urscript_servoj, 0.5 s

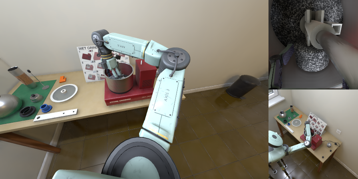R joints 22 110 -85 92 -66 103 106, 669 204 951, -11 -14 -98, -54 -82 18, 85. Torso joints 615. Base. Head 8 47. Camera 235 11 1344, 68 9 -73, 14 -99 0
servoj([0.3768, 1.9177, -1.4910, 1.6070, -1.1606, 1.8021, 1.8494])
rq_move(74)
set_torso([0.615])
set_base([0.000, 0.000, 0.0000])
set_head([0.1385, 0.8206])

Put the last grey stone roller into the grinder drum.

servoj([0.3457, 2.0281, -1.4130, 1.4641, -1.0736, 1.9289, 1.7882])
rq_move(51)
set_head([0.1404, 0.8199])
